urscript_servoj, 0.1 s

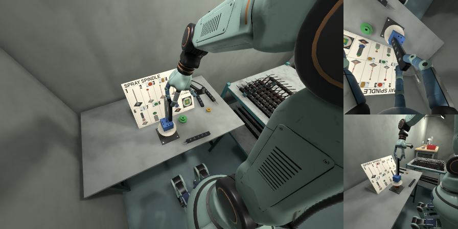R joints 7 -2 114 22 61 -109, 365 32 310, 1 31 -95, -1 95 31, 85, tips 0 -117 122, 16 6 149, -17 5 149. Torso joints 192. Base. Camera 42 181 728, 51 -23 -83, -41 -91 0
servoj([0.1302, -0.0408, 1.9927, 0.3895, 1.0724, -1.9081])
rq_move(103)
set_thumb([0.000, -0.117, 0.122])
set_index([0.016, 0.006, 0.149])
set_middle([-0.017, 0.005, 0.149])
set_torso([0.192])
set_base([0.000, 0.000, 0.0000])

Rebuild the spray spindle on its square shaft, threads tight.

servoj([0.1317, -0.0412, 1.9931, 0.3896, 1.0727, -1.9097])
rq_move(130)
set_thumb([0.000, -0.108, 0.130])
set_index([0.012, 0.007, 0.147])
set_middle([-0.013, 0.006, 0.147])
